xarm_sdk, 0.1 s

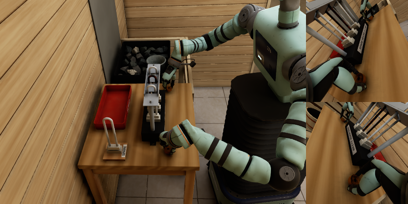R 485 -148 16, -1 0 -100, 81 59 -1, 13, tips 13 20 105, 12 55 106, 6 37 53. L 540 215 16, 0 0 -100, -59 81 0, 14, tips 12 -20 104, 12 -55 106, 6 -38 53. Base. Camera 616 813 791, -4 -75 -66, -99 10 -5
right.set_servo_cartesian([484.9, -148.4, 16.5, -179.6, -0.1, 126.3])
right.set_gripper_position(142)
right.move_thumb(12.6, 20.4, 104.5)
right.move_index(12.5, 55.3, 105.7)
right.move_middle(5.6, 37.5, 53.0)
left.set_servo_cartesian([539.7, 214.9, 16.3, -180.0, -0.3, -143.7])
left.set_gripper_position(147)
left.move_thumb(12.4, -20.0, 104.4)
left.move_index(12.4, -55.1, 105.5)
left.move_middle(5.5, -37.9, 52.7)
base.move(0.0, 0.0, 0.0)

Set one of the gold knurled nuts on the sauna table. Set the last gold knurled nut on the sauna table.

right.set_servo_cartesian([485.3, -148.0, 14.3, -179.7, -0.1, 126.2])
right.set_gripper_position(0)
right.move_thumb(13.7, 34.5, 100.9)
right.move_index(14.6, 41.1, 100.9)
left.set_servo_cartesian([539.7, 215.3, 13.7, -180.0, -0.3, -143.6])
left.set_gripper_position(1)
left.move_thumb(13.6, -34.8, 100.7)
left.move_index(14.5, -41.9, 101.5)
base.move(-0.1, 0.0, 0.0)
